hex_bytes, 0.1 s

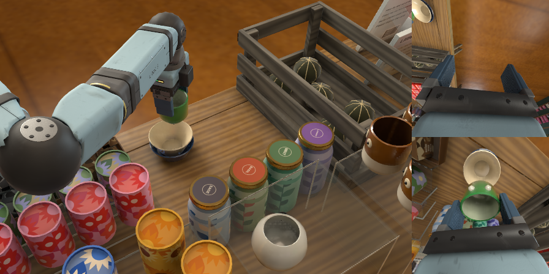R -86 658 757, 0 100 0, 35 0 94, 70. L -292 343 1071, 0 100 0, -52 0 85, 94. Camera 842, -1 72 69, 100 2 0

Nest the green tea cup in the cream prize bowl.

8378198A78008008005C0800800800800800800000
